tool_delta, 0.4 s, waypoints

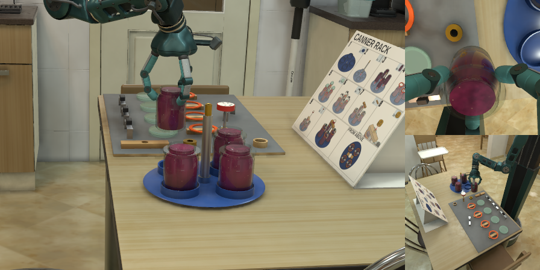R -48 369 1457, 0 100 1, -47 1 -88, 59, tips 0 -38 151, 32 19 152, -33 19 152. Base. Camera 509, 2 30 95, 100 -5 0

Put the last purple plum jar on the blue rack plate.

R573601502499500512485t500525491i468483484m533479483 B500500500
